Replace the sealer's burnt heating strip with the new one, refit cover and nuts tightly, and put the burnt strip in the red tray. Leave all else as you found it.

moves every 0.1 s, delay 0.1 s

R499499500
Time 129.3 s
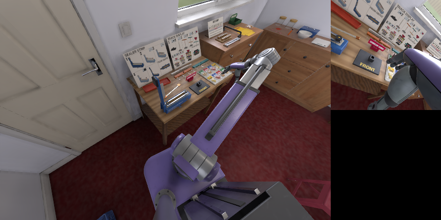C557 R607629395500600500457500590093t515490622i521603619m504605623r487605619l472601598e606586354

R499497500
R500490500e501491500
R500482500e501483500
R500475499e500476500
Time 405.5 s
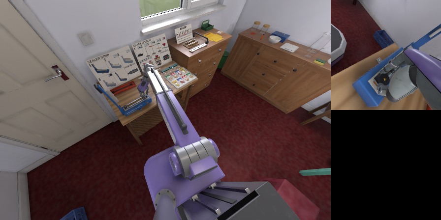C557 R454687409500600500441500420020t515531621i524564623m506567622r491531576l482532567e475634411

R501499499500559500500t501508497i499494498m500496498r500499496l502500496
R501499500501559500500t502510497i499493498r500499496l501499496
R501499500501560501500t502511497i499492498m500495498r500499496l501499496
R501499500501560501500t502515495i498490498m499493498r500499496l500499496
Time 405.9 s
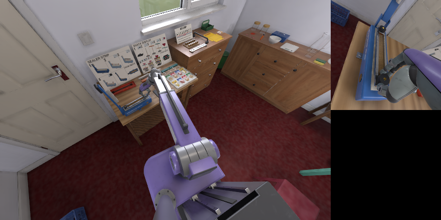C557 R454687409501600499401501488020t516530621i524564623m507567622r492530572l484531562e488634395

R501499500501560500500t502518493i498489497m499492497r500499496
R501499500501559500500r500499496
R501499500502557500500t501517494i498488497m500492497r500500496l500501498
R501498500502554500500t501515495m500493498r500500496
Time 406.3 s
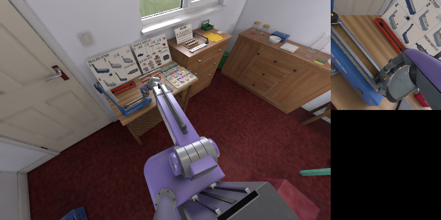C557 R454687409500600499425501566019t516531621i525565623m506566622r492528568l483530559e488633373

R500498500501552500500
R500499500501552500500t500514495m500494498r500500497
R501499501501554499500t500513496i498490498m500495499r500500497
R502499501500558499500t501512496i498492498m500496499
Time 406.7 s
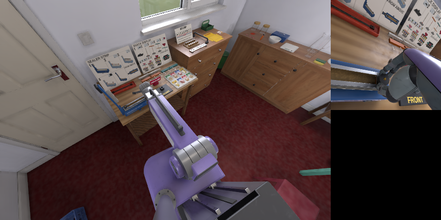C557 R454687409499600500488500599019t515531621i525564623m506565622r492528565l483531557e476633361

R502499501500560499500t501510497m500497499
R502499501500561499500t501508497i498494498m500498499
R502499501500561499500t501508498i498495499m500499499
R502499500499560499500
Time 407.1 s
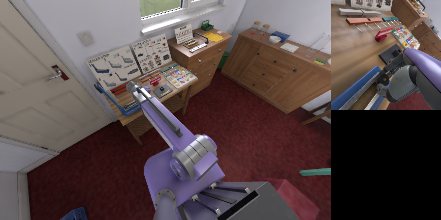C557 R454687409499600501565500576020t515529622i524563623m506565622r492528564l483531557e457633364

R502499500499560499500t502513496i499494499m500498499
R502499499498559499500t502512496i499494499m500497499
R502499499498547499500t501505499i500498500m500499500r500500499
R502499499498532499500t500499500i500501500m500501500r500500501
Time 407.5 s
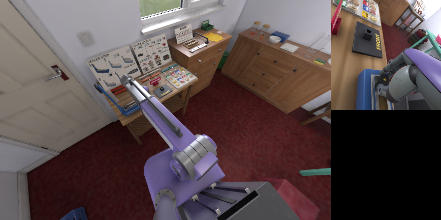C557 R454687409500600502600500504020t514529621i524563623m506566622r492528564l483531557e443634381

R502498499498517500500r499500500
R502499499498507500500t501499500i500501500m500501500r500500499
Rt501499500i500501500m500501500r500500499
R501499499t501498500i500504500m500503500
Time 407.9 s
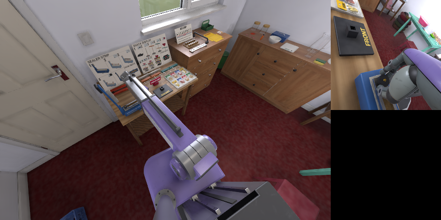C557 R454687409501600501598499483024t514527622i524564623m506567622r492528565l483531557e441634389

Rt501496500i500505500m500504500
Rt501496500i500504500m500502500
Rt500498500i500504499m500501500r500500503l500500502
Rm500501500r500499505l500500509
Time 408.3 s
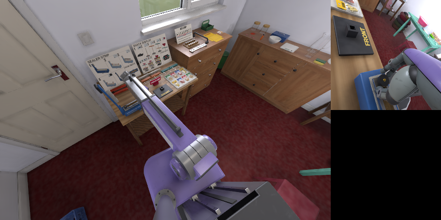C557 R454687409501600500598499483031t515523622i524569624m506570622r492528565l483531557e441634390

R501499500500498500500i500503500m500502501r499502509l500500506
R501499500500491500500l500501509
R501499499500481501500r500501504
R501499499500465501500r500501503l500501506
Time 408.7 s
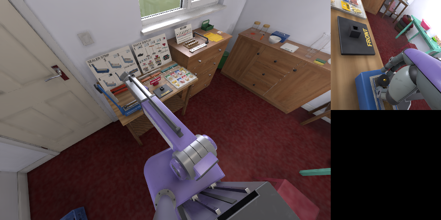C557 R454687409501600500600499491034t514523622i524572623m506572623r491530574l482531565e441634389

R501499499500451500500t501500500r500501503
R501499499500443500500
R501499499501441500500l500501502
R501499499501441501500
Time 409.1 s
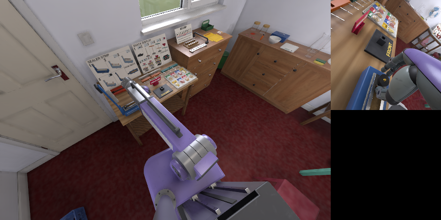C557 R454687409500600499583500556034t515523622i524572623m506572623r492531578l482532569e447634374

R502499499501442501500m501500500
R502499499501441501500
R502499499501442501500
R502499499501444501500t499500500
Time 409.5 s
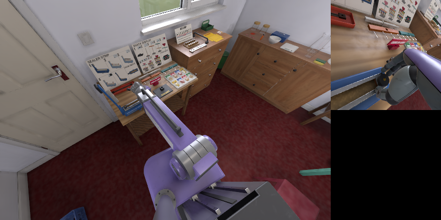C557 R454687409501600499516501599034t516523622i524572623m507572623r491531578l482532570e464633361

R502499499501446501500
R502498500501448502500
R502498501500447502500
R502499501500445502500
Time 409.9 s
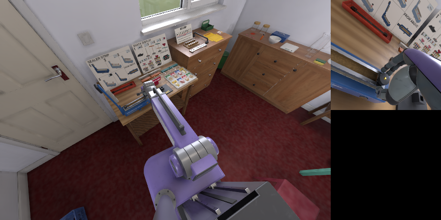C557 R454687409501600500444501583034t515523622i524572623m507572623r491531578l482532570e481633364

R501499501499444502500
R501498501499443502500
R501498501499441501500i500496500m500499500
R501499500499441501500t500504500m500496500
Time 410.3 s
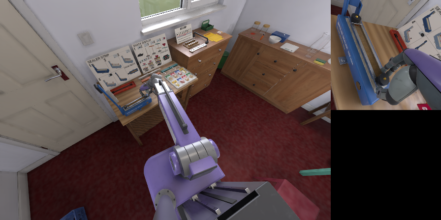C557 R454687409501600501402501518034t515523622i524572623m507572623r491531578l482532570e489633381

R501499500498442501500m500495500
R501499500498452501500t500504500m500495500
R501499501498467501500t500504500m500496500
R501499500499487500500t500503499i500495499m500498499
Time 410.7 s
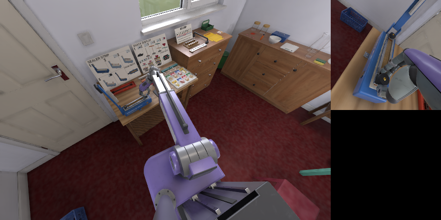C557 R454687409500600501414500448026t515527622i524569623m507567623r491531578l482532570e485634401

R501499499499506500500t501511497i499490498m499495498r500499497l501500498
R501499499500527500500t502516494i498487497m499491496r500499496l501499496
R501499499500545500500t502517494m499491497r500499496l502499496
R501499499500556500500t503519492i498488497m500491496r500499496l502499496
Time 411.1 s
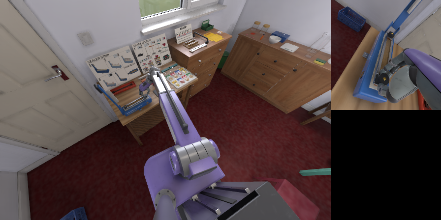C557 R454687409500600500407500464020t514530621i524565623m506565622r492530576l482532567e485634401

R501499499500559500500t503519493m500492497r500499496l501499496
R501499499500559500500t504519493i498487497m500491497r500499496l501499496
R501498499501559500500t504518493r500499496l501499496
R501498500501558500500t504516494i498489497m500492497r500499496l501500497
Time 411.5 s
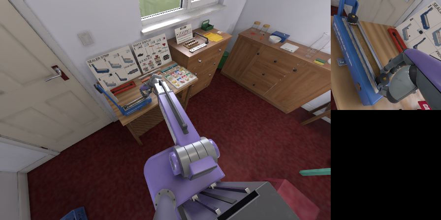C557 R454687409501600499409501542019t514531621i524565623m506564622r492529572l484530562e489634380

R501499499502556500500t503514495i499489498m500493498r500499496l500500497
R500499499502553500500t502511496i499491498m500495498r500499496
R500499500502553500500t502510497m500496499r500499496l500500498
R500499500501555500500t502507498i498493498m500497499r500500496l500501499
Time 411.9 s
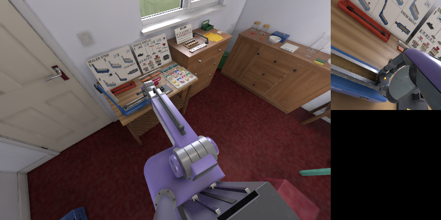C557 R454687409500600499473501596020t514530621i524565623m506565622r492528567l483530558e477633362

R501499500501557499500i498494499l500501499
R501499501501558499500
R501499501501558499500t503509498i499493499r500501497
R501499501500559499500
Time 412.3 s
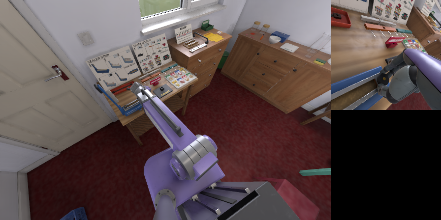C557 R454687409499600500541501591020t514529621i524565623m507564622r492528565l483531557e464633361

R501499501500559499500t503508498i499495499m500498500
R501499501500559499500t503507498i499496499m500499500
R501499501500559499500t503506498i499497499
R501499501499554499500t502504499i500498500m500500499r500500499
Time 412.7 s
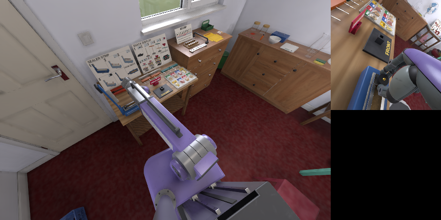C557 R454687409499600501594501533021t513529622i524564623m507565623r492529564l483531556e447634374

R501499501499540499500t502501500i500499500m500499500r500500499
R502499501499524499500t501500500i500501500m500499499r499500500l501500500
R502499500499511500500m500499500r499500500l501500500
R501499500499504500500t501499500i500502500m500500499r500500499l499500500
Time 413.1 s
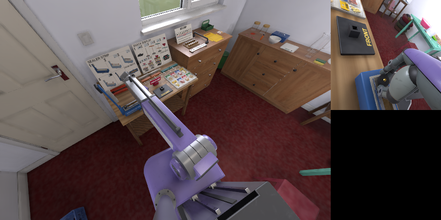C557 R454687409500600501599500484023t513527622i524564623m507566623r492529564l483531556e441634388

Rt501499500i500502500m500501500r500500499l500500501
Rt501496500i500505500m500504500l500500501
Rt502494500i500507500m500506500r500501506l501499505
Rt501496500l500500509
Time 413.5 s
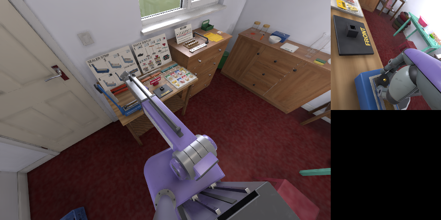C557 R454687409501600500598499483028t513525622i524568623m507568623r492529564l483531557e441634390

Rt501499500l500500506
R501497499r500500506l500500504
R501494499m499500500r499500505l500502507
R501489499r499500505
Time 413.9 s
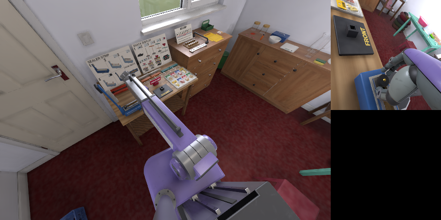C557 R454687409501600500598499483035t515522622i524572623m507572622r492529573l482530564e441634390

R501485500r499501503l500502506
R502481499500497500500t500497500i500503499m500503500r500501502l500501502
R505476499500490500500t500494500i500506499m500506500r500501501l500501502
R508472498500481500500t500493500i500507500m500507500
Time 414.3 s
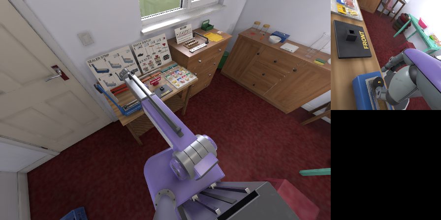C557 R455679409500600500599500489040t515520622i524575623m506575623r491531578l482532570e441627388

R511473497500472500500l500500501
R513476496500465500500
R514478496501462500500
R514480496501463500500
